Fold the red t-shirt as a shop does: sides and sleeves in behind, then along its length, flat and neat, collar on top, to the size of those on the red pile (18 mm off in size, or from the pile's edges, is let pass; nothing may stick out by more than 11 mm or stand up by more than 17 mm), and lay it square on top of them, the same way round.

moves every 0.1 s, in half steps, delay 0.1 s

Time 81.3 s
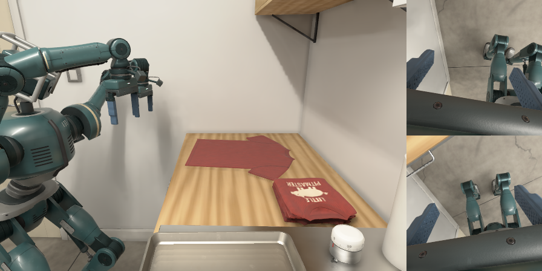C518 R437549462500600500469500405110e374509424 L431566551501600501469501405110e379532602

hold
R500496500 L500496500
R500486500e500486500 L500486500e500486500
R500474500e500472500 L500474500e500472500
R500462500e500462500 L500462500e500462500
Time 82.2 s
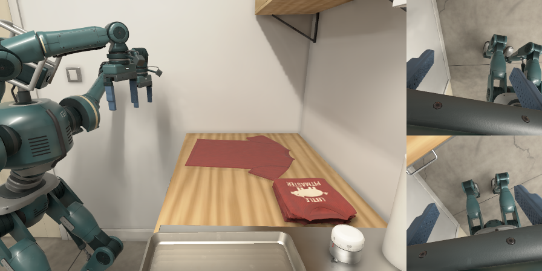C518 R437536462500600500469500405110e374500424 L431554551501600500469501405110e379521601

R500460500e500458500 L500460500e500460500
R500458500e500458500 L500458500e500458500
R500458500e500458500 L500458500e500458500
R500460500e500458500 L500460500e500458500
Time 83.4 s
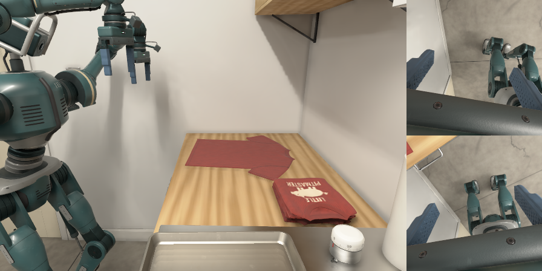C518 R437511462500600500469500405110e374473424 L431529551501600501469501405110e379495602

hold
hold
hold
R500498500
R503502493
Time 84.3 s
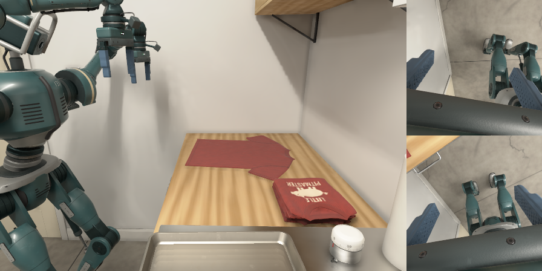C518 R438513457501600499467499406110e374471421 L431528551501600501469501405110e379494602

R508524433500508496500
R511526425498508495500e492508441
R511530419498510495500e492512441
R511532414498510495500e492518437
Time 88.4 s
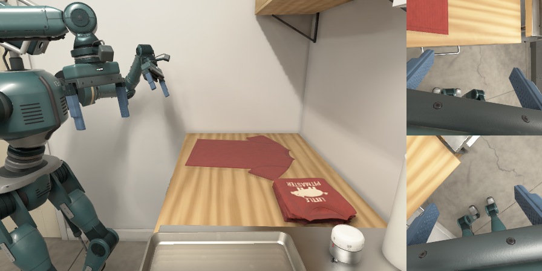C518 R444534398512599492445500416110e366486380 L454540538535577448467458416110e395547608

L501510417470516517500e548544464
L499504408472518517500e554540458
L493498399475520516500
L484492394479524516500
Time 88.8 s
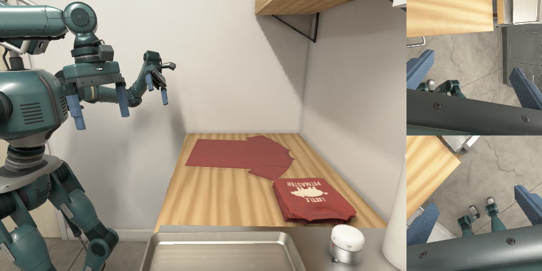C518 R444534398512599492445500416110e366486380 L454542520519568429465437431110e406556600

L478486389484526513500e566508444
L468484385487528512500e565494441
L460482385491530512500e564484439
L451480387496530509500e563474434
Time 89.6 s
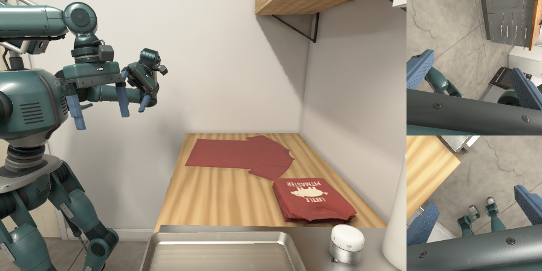C518 R444534398512599492445500416110e366486380 L436536473477562425454425452110e432550572

L433506423518520498500e534428434
Re502502501 L436514433523516496500e526424437
L443518442524514492500e518418436
L449526453527510491500e509416443
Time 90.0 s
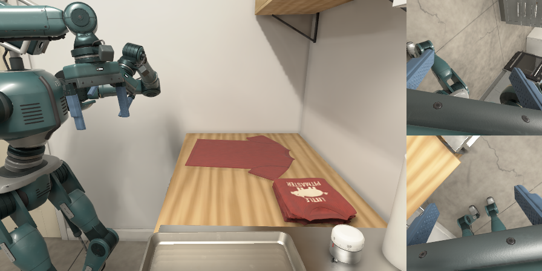C518 R444534398512599492445500416110e366486380 L422537458469573439446434448110e440535558

L459532461528506489500e501416447
L468534471526502486500e493420450
L478536479526500486500e487422455
L488536487527498485500e482424457
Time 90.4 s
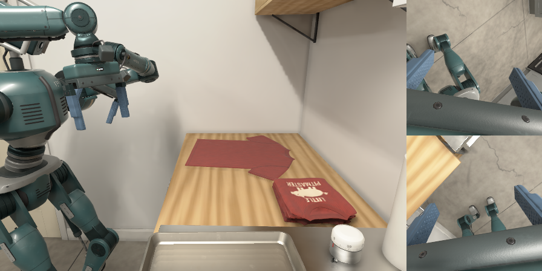C518 R444534398512599492445500416110e366486380 L414544450474586457438450439110e440517546

L497534492525494484500e476426461
L505532498522492482500e473432464
L512530502522490482500e471438468
L518526504520490482500e471444470
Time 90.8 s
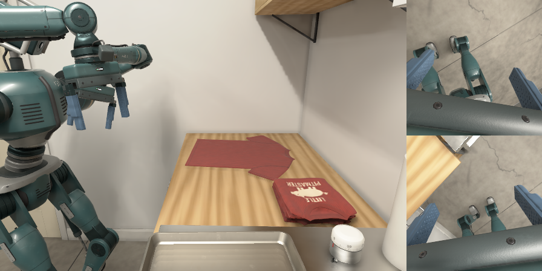C518 R444534398512599492445500416110e366486380 L413551448486595472437470429110e435502538

L522522508517490483500e469448473
L524516509515490484500e470454478
L526512510514490486500e469458480
L524510511512490485500e472466483
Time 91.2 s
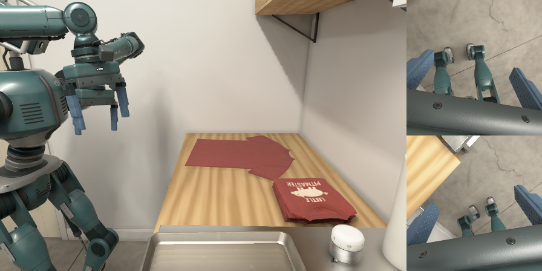C518 R444534398512599492445500416110e366486380 L418556450500599484440487421110e429491532

L522506510509490486500e475472486
L520504510508492490500e479476488
L516502508507494492500e482480491
L512502507505496493500e488486493
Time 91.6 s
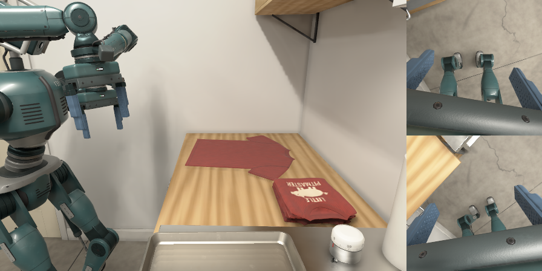C518 R444534398512599492445500416110e366486380 L423557452509599491444497417110e424485529

L507500503e493492497
L504500501
hold
hold
hold
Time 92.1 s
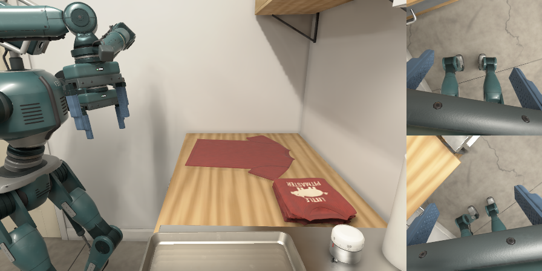C518 R444534398512599492445500416110e366486380 L424557452511599492445500416110e422483528

B502502502
B507506506
B513513512
B520519518
B525525523
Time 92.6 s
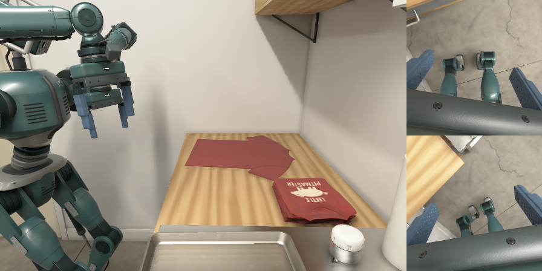C518 R449534402512599493447500415110e371486382 L427557455512599493447500415110e424483531

B530530527
B533534530
B536536533
B537537534
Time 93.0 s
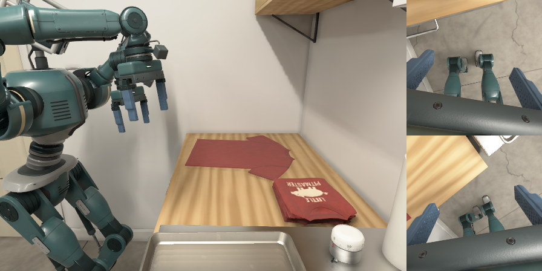C518 R470534419513599493454500411110e394486393 L445557470512599493453500412110e436483546

B537537534
B535535532
B532532530
B529529527
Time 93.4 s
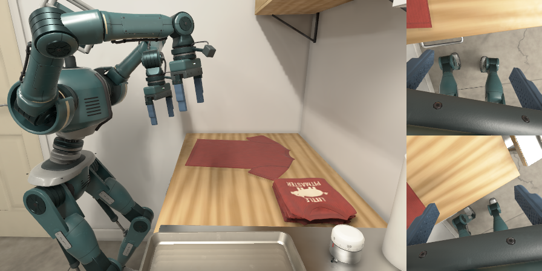C518 R496534443513599495463500407110e423486410 L466557492512599494462500407110e449483566

B524524522
B519518517
B512512511
B506505505
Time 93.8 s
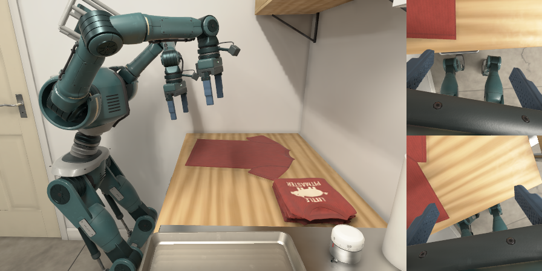C518 R512535461513599495469500405110e441486423 L479557508513599495469499405110e456483581

hold
hold
hold
hold
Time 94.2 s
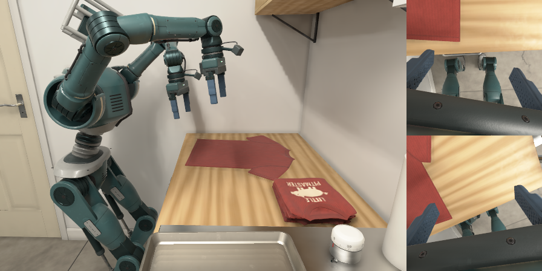C518 R514534463513599496470500405110e443486425 L480557510513599495470500405110e457483582

hold
B502499508
B506496524
B510494543
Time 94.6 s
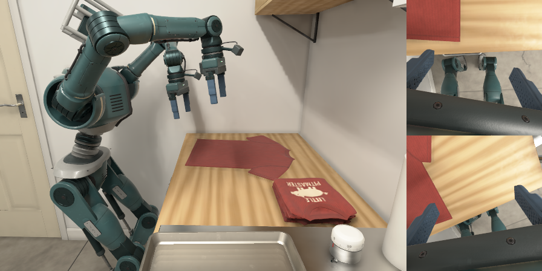C518 R514534464514599496470500404110e444486425 L480557510513599496470500405110e457483583

B514492555
B515492560
B514492557
B511494545
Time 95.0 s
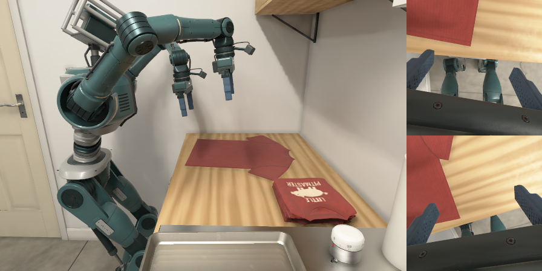C518 R527534481514599498485500401110e463486432 L486557521514599498485500401110e452483589

B506496526
hold
B500500501
B500500502
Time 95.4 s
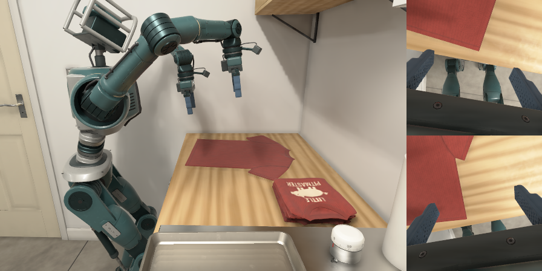C518 R533535492514599499494500400110e473486437 L488557528514599499494499400110e449483593

B501499505
B502499507
B502499508
B502498510
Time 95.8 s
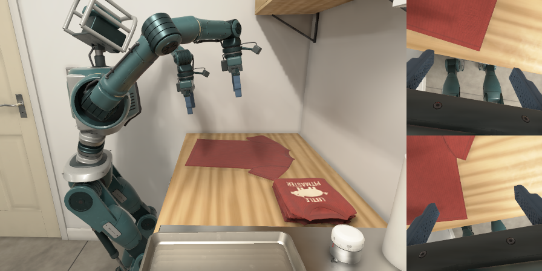C518 R533534493514599499495500400110e474486438 L488557529514599499495500400110e448483594

B503498511
B503498512
B503498514
B504498515
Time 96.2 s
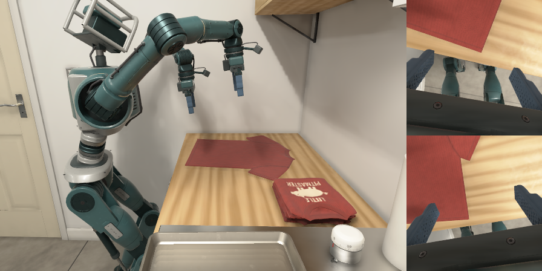C518 R535534497514599500498500400110e478486440 L489557531514599499498500400110e447483595

B504498516
B504497516
B504497517
B504497517
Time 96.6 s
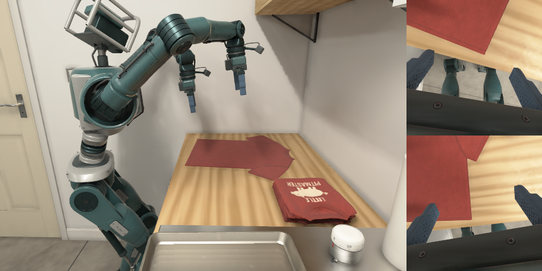C518 R537534503514599500503500400110e483486443 L490557535514599500503500400110e445483596

B504498518
B504498518
B505497518
B504497518
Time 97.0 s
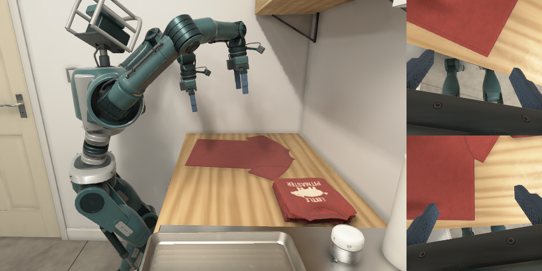C518 R540534510514599501508500400110e489486447 L490557540514599501508500400110e442483598

B504497517
B504498517
B504498516
B504498515
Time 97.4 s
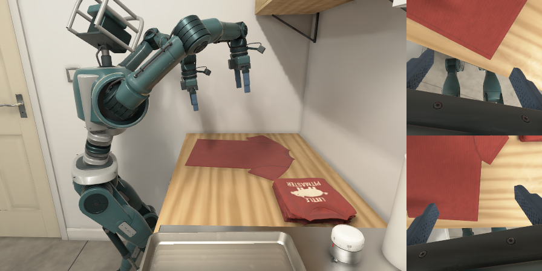C518 R542534516514599502513500401110e494486452 L491557544514599501513500401110e440483600

B503498514
B503498513
B503498511
B503498510
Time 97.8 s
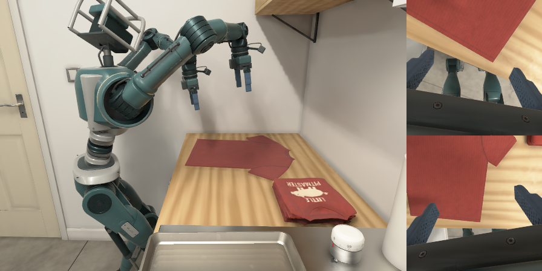C518 R543534522514599502517500402110e498486455 L491557547514599502517500401110e438483601

B502499508
B501499507
B501499505
B501499504
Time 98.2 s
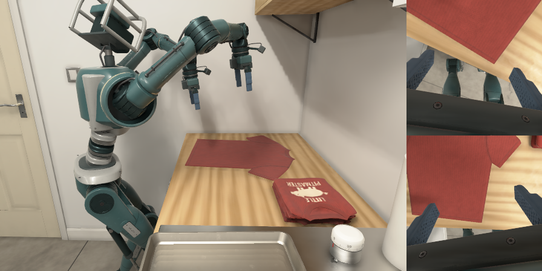C518 R544534526514599503520500402110e501486458 L491557550514599502520500402110e437483602

hold
hold
B500500501
hold
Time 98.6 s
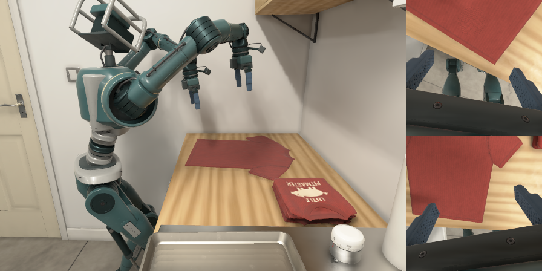C518 R544534526514599503521500402110e502486458 L492557550514599502520500402110e436483602

B500500502
B501500503
B501500504
B501499504
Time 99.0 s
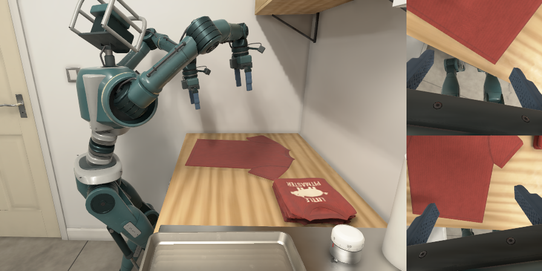C518 R544534527514599503521500402110e502486459 L491557551514599503521500402110e436483602

B501499504
B501499505
B501499506
B502499506
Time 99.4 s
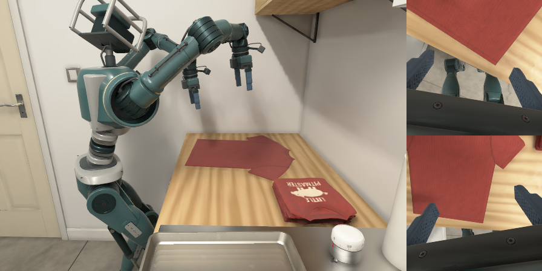C518 R545534529514599503522500403110e503486460 L491557552513599503522500403110e435483603

B502499506
B502499507
B501499508
B502499508
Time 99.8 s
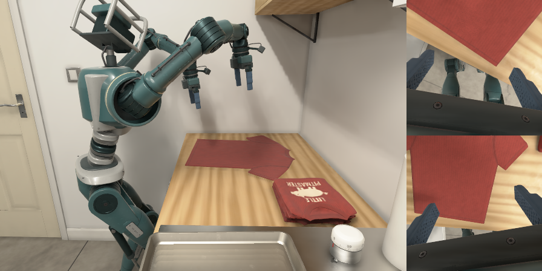C518 R545534532514599503524500403110e505486462 L492557553513599503524500403110e434483603

B502499508
B502499508
B502499509
B498502490
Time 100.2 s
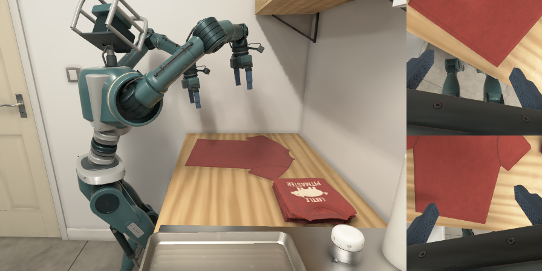C518 R545534534514599504526500403110e507486464 L491557555513599503526500403110e433483604

B497504481
hold
hold
hold
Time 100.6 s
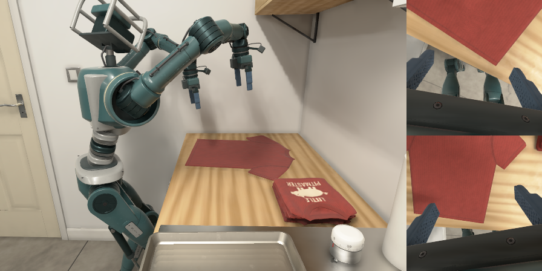C518 R545534529514599503523500403110e504486461 L491557552514599503522500403110e435483603

hold
hold
hold
hold
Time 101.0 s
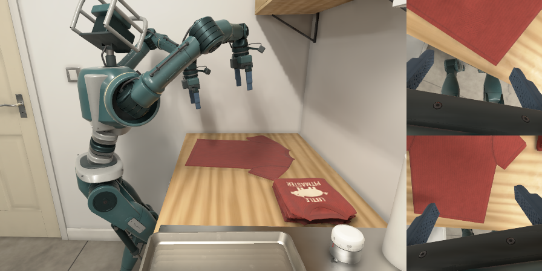C518 R545534530514599503523500403110e504486461 L492557552513599503523500403110e435483603

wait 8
B500500499
B499501496
B498501492
B498501491
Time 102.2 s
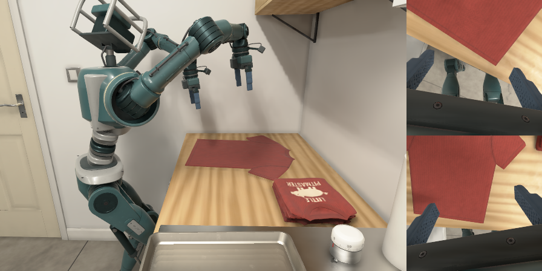C518 R545534529514599503522500402110e503486460 L492557552513599503522500402110e436483603

B499501494
R503506499500502500500 L501504498 B501500504
R504514495500504500500 L499510497500502500500
R509524488500508500494 L498518493499504502494
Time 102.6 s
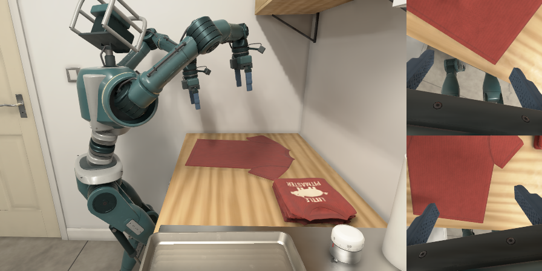C518 R545535528514599503521500402110e502486459 L492558551514599503521500402110e436483603

R511530483500510500500 L496524488499504502500
R514538480500512500492 L495528485501504503494
R516544480501514498500e515524482 L497530486501506503500
R517548478499516497494e519530479 L497534484499506502494
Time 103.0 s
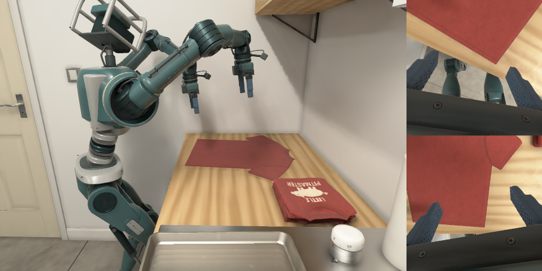C518 R547542524514599502513500401099e504488457 L491563549512599503518500402099e439484602

R518552475498516499500 L496538482499506502500
R519558471500518500494 L495542479499508504493
R522562470501520498500e515532478 L495546479499508504500
R522566470501520498492e519540479 L494548476501508503493
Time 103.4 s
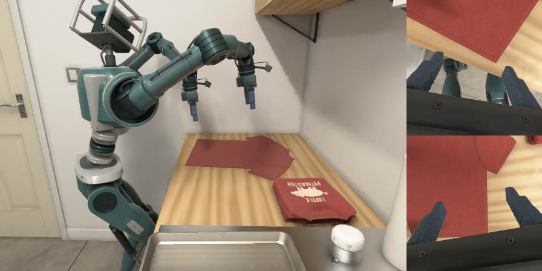C518 R551554519515599499500499400087e507494453 L490571545510599501513500401086e443487600

R523570466501522498500e519546477 L494550476501508503500
R524572464501524498492e517544478 L494550476499510504492
R526572465499524497500e515540484 L494552476499510504500e526522478
R525574467499524497493e514542486 L495554474499510504493e527522474
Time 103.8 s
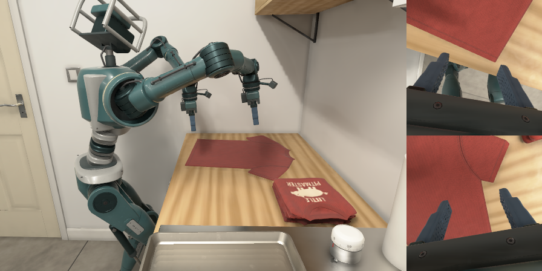C518 R556569511517599497483500401070e511503448 L489582540508600501506500400071e449492596

R526574465501524498500e515548484 L493554474500510504500
R526574465501524498492 L493552474500508504492
R526572465501524498500 L495552474499508502500
R523568466501522498494 L494550476499508502493
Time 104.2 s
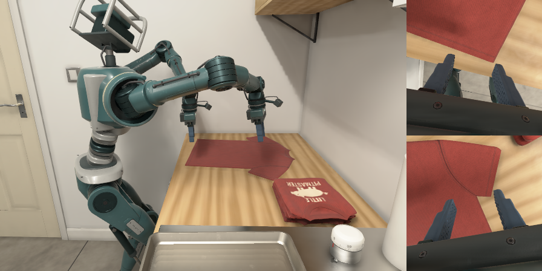C518 R561585504517598493466499406055e514512445 L487593534505600501500501400055e455497590

R523566468498520499500e509546493 L493548478499508502500
R522564470498520499494 L495544479499508504495
R522562470501520498500 L495542479500508504500
R519556473501518498495 L494540481501508503495e519542490
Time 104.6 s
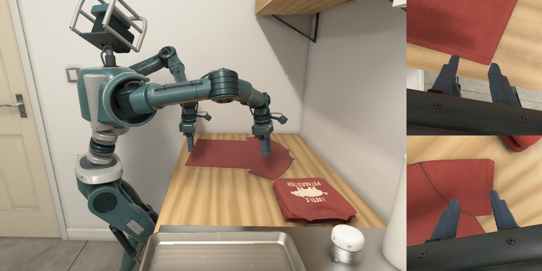C518 R566599497516598490452499412043e515521444 L486604530502600500494500400043e459504585

R515552476501516498500 L496536482499508502500e517548500
R516544480501514498496 L497532486499506502496e515550506
R515538482498512499500 L497528486499504502500e512540502
R513534483498512499500 L496524488499504502500e509534499
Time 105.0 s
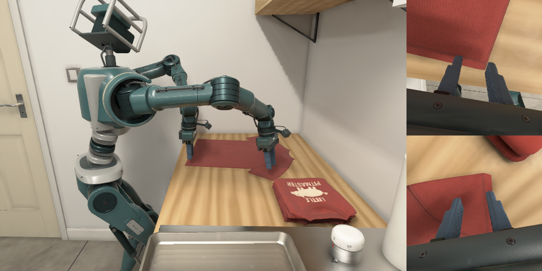C518 R570610492517598489442500418034e516526444 L485611526501600500489500401034e463514584

R509528486501510498500 L497518490500504500500e506528500
R505518491 L498512493e504520501
R502506494500502500500
R501502498500500500497 L500502500500500500497
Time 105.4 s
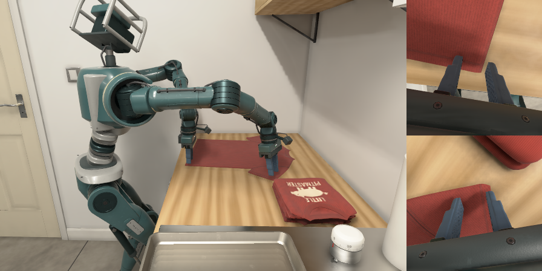C518 R571615489517598487438500422034e517529445 L485615524500600500487500401034e464520584

R499500502500500500500
hold
hold
R500500500
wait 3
R500502500 L500502500
R501506498 L501506503
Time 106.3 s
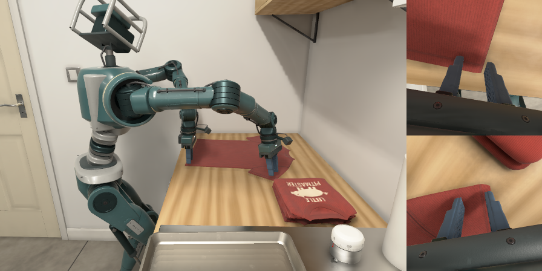C518 R571615489516598487438500422031e517529445 L485615524500600500487500401031e464520584

R501510498 L501510503
R501510498 L500512504e501518509
R503510499 L500514504e501526515
R503512499 L500512504e501528515
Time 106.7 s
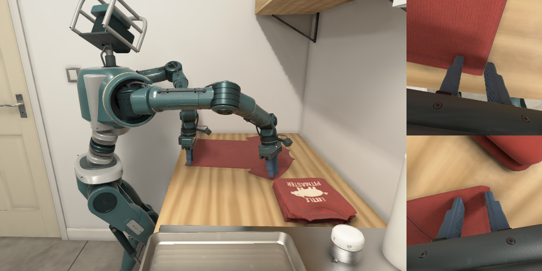C518 R571616489516598487438500422031e517530445 L485617525500600500487500401031e465522585

R500510500 L500510504e500514506
R501508498 L500508504
L499504502500502500500
hold
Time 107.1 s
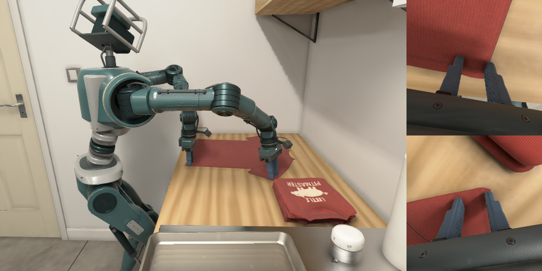C518 R571618488516598487438500422031e517531446 L485619526500600500487500401031e465526586

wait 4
R501502498
hold
hold
R500502500
hold
hold
R500506500 L499506502
hold
hold
R500508500
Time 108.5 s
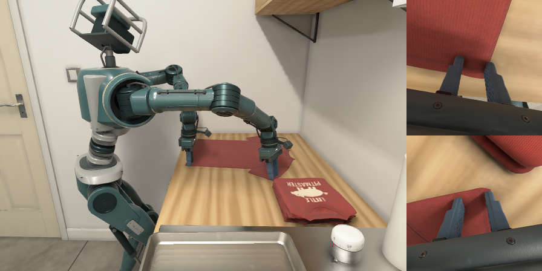C518 R572619488517598487438500422031e517531445 L485619526500600500486500401031e465526587

hold
hold
L499506502499500502500
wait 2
R500506500499500502497 L499508502500500500497
R502506501 L500508504
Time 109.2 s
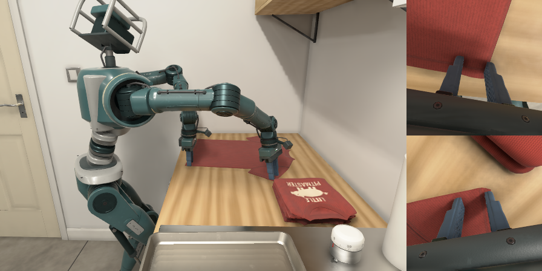C518 R572619488516598487438500422031e517531446 L485619526500600500486500401031e465526587

R503508503500500500495 L500506504499500502495
R505508504 L500506506
R505506504500500500496 L500506504500500500496
R505506504 L500506506
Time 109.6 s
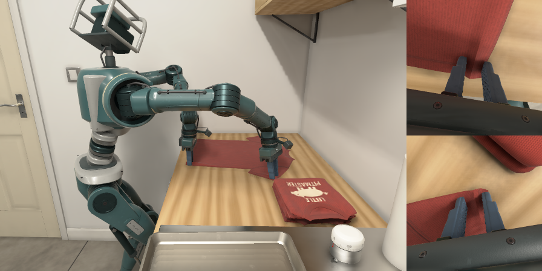C518 R572619489516598487438499422024e517532447 L485619527500600500486500401023e465526587

R503508503500500500496 L500506506500500500496
R502508505
R504506506500500500496 L500506506499500502496
L502506507
